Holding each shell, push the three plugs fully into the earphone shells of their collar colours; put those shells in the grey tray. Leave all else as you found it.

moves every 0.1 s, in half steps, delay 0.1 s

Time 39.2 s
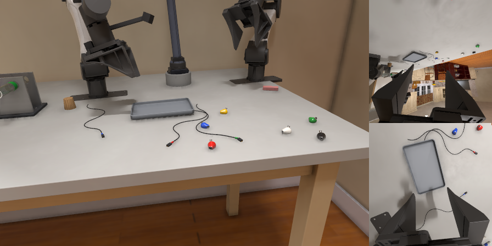C523 R463538414528594482503480402075 L541522451457566438567477430075

hold
R500498494496498502500 L497498494500502497500
R497496486493494504500 L492494485497504494500
R494494478488486508500 L485492472497508489500
R495494473483480509500 L477492463497512483500
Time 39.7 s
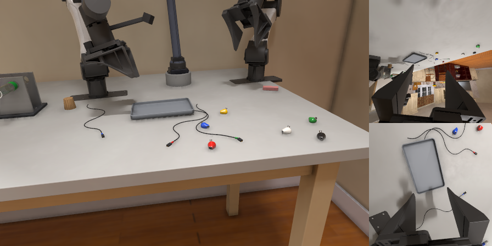C523 R462538413526595481508478403075 L540523449458568440564475427075

R493496469479476513500 L473496456498514479500
R490498466478472515460 L472498454499516475460
R489498465477470516460 L471498451499518472460
R488498466477470516460 L470500450499518472462
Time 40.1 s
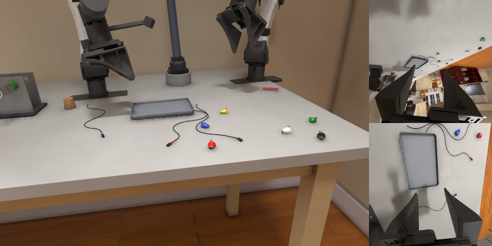C523 R460539409521594474528468409040 L534524442463576446550467420047

R488498466478470518478 L470506450499518472500
R489500465478470518500 L469508452500518470500
R489502465479470516500 L469508452500518470500
R486506471479470516500 L471508451502518469500
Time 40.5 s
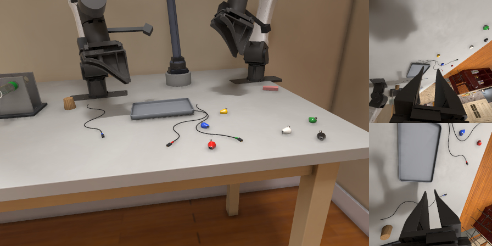C523 R458540405517593466549462422018 L529527433472583452533462414031

R483508471479470516500 L474512454503520467500
R484512474481470518500 L474512454503520467500
R482518475482470519500 L473512456502520469500
R481520479484470520500 L473512456502520469500
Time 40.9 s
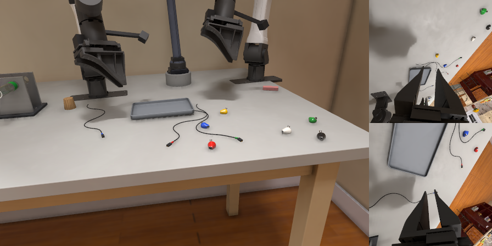C523 R455541400516589457568459439018 L524530424483589457513459410031

R479518478482470519500 L473512456505520469500
R481516477482470519500 L470512456505520469500
R485516475482470519500 L470514456503520470500
R486516476481470518500 L472516457502520469500
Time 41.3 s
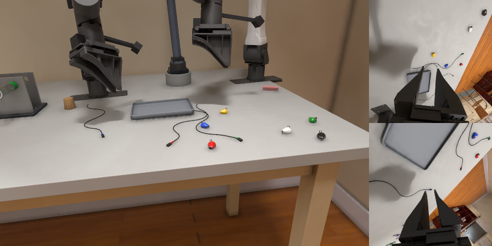C523 R453543396516585450583461460018 L518532416494592461493461408031

R486516476482468516500 L474516457503520467500
R488518478482468516500 L473516458505520469500
R492516476484468515500 L474518457505520469500
R491518478484468515500 L474520457505522469500
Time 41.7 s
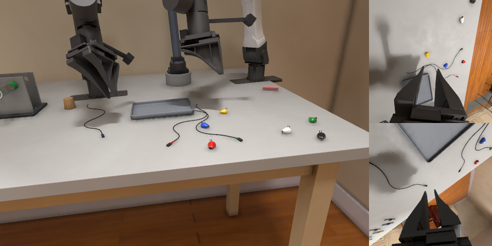C523 R451544391519580443593467484018 L513535407508593464475466409031

R486518476482468516500 L474522457505522469500
R486520476482468516500 L473520458505520469500
R488522475482468516500 L473522458503520467500
R489524476482468516500 L473524456503522467500
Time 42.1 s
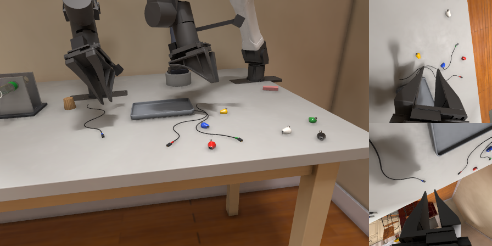C523 R449547386523574437597477508018 L508539399521591464457475413031

R489524476484468515500 L473526456505522469500
R491526475484468515500 L473526456505520469500
R491530475484470515500 L476530458505520469500
R492534476484472515500 L479534461505520472500
